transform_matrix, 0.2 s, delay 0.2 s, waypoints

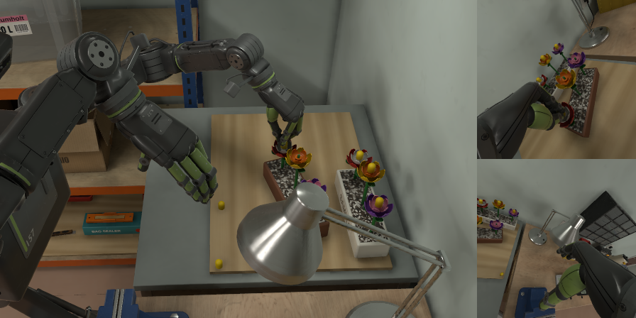R 399 -51 396, 1 1 -100, 97 -25 0, 96, tips 15 -12 123, 21 106 124, 4 106 125, -13 107 122, -28 104 102. L 554 317 159, 2 -1 -100, -94 34 -2, 0, tips 16 -40 125, 24 -50 126, 6 -44 122, -10 -41 60, -21 -40 54. Base. Camera 567 -610 998, -9 71 -70, 99 12 0
right matrix: 0.252 0.968 0.006 0.399 0.968 -0.252 0.006 -0.051 0.007 0.005 -1.000 0.396; gripper: 0.096; thumb: 0.015 -0.012 0.123; index: 0.021 0.106 0.124; middle: 0.004 0.106 0.125; ring: -0.013 0.107 0.122; little: -0.028 0.104 0.102
left matrix: -0.338 -0.941 0.018 0.554 -0.941 0.338 -0.010 0.317 0.003 -0.020 -1.000 0.159; gripper: 0.000; thumb: 0.016 -0.040 0.125; index: 0.024 -0.050 0.126; middle: 0.006 -0.044 0.122; ring: -0.010 -0.041 0.060; little: -0.021 -0.040 0.054
base: 0.000 0.000 0.000

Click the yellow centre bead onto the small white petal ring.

right matrix: 0.247 0.969 0.002 0.400 0.969 -0.247 0.005 -0.050 0.005 0.001 -1.000 0.396
left matrix: -0.337 -0.941 0.005 0.553 -0.941 0.337 0.004 0.318 -0.005 -0.003 -1.000 0.141; thumb: 0.016 -0.048 0.122; index: 0.023 -0.046 0.124; middle: 0.006 -0.046 0.123; ring: -0.009 -0.040 0.061; little: -0.020 -0.040 0.055
